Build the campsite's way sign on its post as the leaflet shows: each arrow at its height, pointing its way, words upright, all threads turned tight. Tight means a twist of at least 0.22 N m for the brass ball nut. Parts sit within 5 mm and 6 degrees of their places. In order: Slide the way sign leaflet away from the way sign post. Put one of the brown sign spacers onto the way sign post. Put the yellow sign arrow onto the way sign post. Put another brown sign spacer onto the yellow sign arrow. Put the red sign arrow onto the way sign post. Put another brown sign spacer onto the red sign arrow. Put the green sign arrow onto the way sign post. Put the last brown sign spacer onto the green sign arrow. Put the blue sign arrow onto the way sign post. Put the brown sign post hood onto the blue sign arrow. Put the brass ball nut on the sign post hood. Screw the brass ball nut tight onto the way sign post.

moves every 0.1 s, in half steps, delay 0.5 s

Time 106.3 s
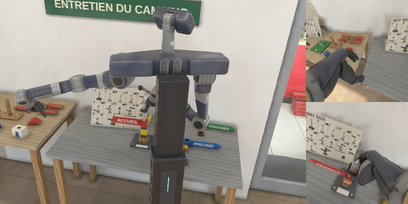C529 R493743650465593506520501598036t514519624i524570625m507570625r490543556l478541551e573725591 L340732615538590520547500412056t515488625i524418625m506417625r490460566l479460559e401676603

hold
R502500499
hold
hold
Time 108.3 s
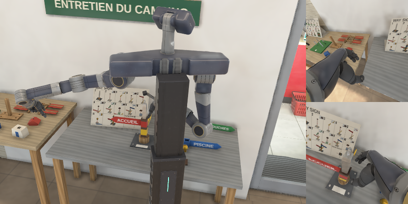C529 R502746649465593506520501598063t515508624i523586626m506585625r490540562l478539556e572724571 L340731615538590520547500412056t515488625i524418625m506417625r490460566l479460559e401676603

R592448536493500496500
R592452536493500496500
R594460537493502496500
R596470537493502494500
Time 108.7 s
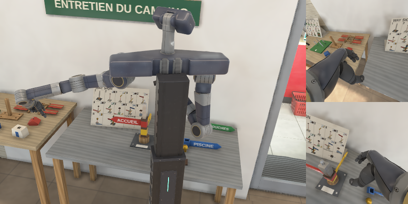C529 R519732653467594503520504598063t515508624i523585626m506585625r490541565l479539558e570724570 L340732615538590520547500412056t515488625i524418625m506417625r490460566l479460559e401676603

R600484538493500494500
R602498539493500496500
R600516538495500497500
R595532539495502497500
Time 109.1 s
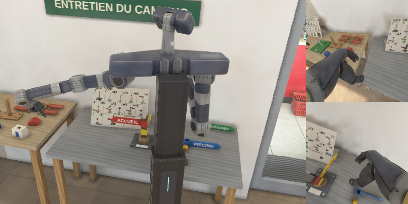C529 R539722662469595499521508597063t515508624i523585626m506585625r490540566l478539559e572725585 L340732615538590520547500412056t515488625i524418625m506417625r490460566l479460559e401676603

R588548535495502497500e519498505
R583562532495500495500
R577572529495500495500
R574576528497502497500
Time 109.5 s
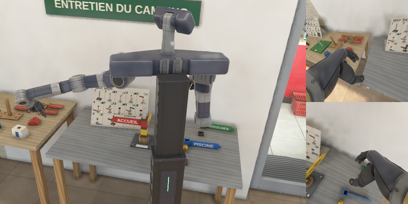C529 R560718670472596494522513597063t515508624i523585626m506585625r490540566l478539560e577724598 L340732615538590520547500412056t515488625i524418625m506417625r490460566l479460559e401676603

R572578527497502497500
R570578527497500495500
R569578529497500495500
R569580529497502497500
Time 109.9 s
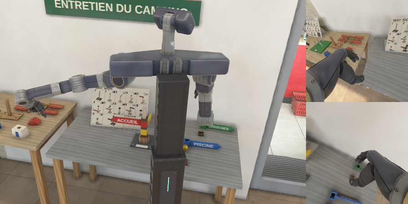C529 R579728679475596489522517596063t515508624i523585626m506585625r490540566l478539560e581724599 L340732615538590520547500412056t515488625i524418625m506417625r490460566l479460559e401676603

R570580527497502495500
R570580527497500495500
R564580526497500495500
R555580521497500497500
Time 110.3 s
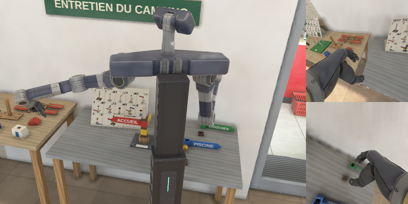C529 R595745685477596486523520595063t515508624i523585626m506585625r490540566l478539560e583723600 L340732615538590520547500412056t515488625i524418625m506417625r490460566l479460559e401676603

R538572515499500498500
R522560509
R509544504
R504526501500500498500
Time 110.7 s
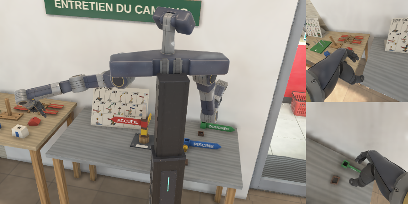C529 R610762691479596482523523595063t515508624i523585626m506585625r490540566l478539560e588721605 L340732615538590520547500412056t515488625i524418625m506417625r490460566l479460559e401676603

R500512498
R500504498
hold
hold
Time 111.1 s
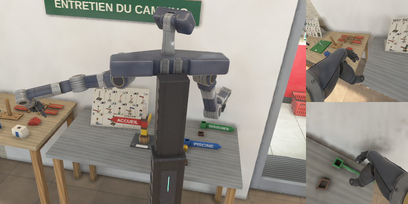C529 R619778695480596480524525594063t515508624i523585626m506585625r490540566l478539560e592718610 L340731615538590520547500412056t515488625i524418625m506417625r490460566l479460559e401676603

Re507498496
Re520494493
Re529492489
Re534490488
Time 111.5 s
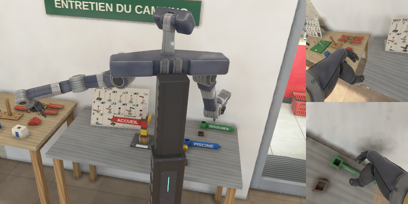C529 R619781695480596480524524594063t515508624i523585626m506585625r490540566l478539560e592718611 L340732615538590520547500412056t515488625i524418625m506417625r490460566l479460559e401676603

Re538488488
R502498500e540484489
Re539482491
Re539480493
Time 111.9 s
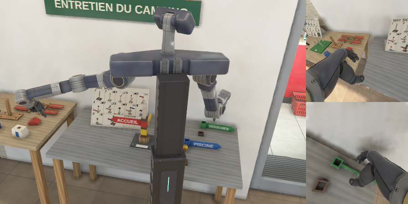C529 R619781696481596480524524594063t515508624i523585626m506585625r490540566l478539560e594717610 L340732615538590520547500412056t515488625i524418625m506417625r490460566l479460559e401676603

Re539478493
Re540476495
Re540472497
Re541468502
